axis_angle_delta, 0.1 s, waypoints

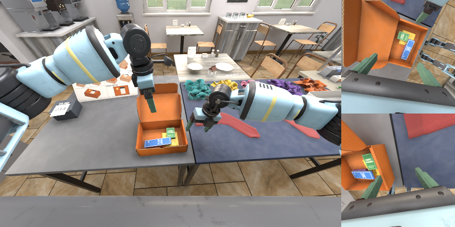R 485 -130 98, -2 24 -97, 10 -97 -24, 90. L 517 75 262, 1 -10 -100, -99 -17 1, 108. Base. Head 0 48. Camera 165 0 566, 67 0 -74, 0 -100 0

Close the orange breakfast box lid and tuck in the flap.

right position: -0.1 0.0 -0.1; rotation: -0.12 -0.83 -0.54 0.6
left position: 4.1 -0.7 2.9; rotation: 0.86 0.00 -0.51 2.9
base: 0.0 0.0 0.0
head: 0.1 -0.1
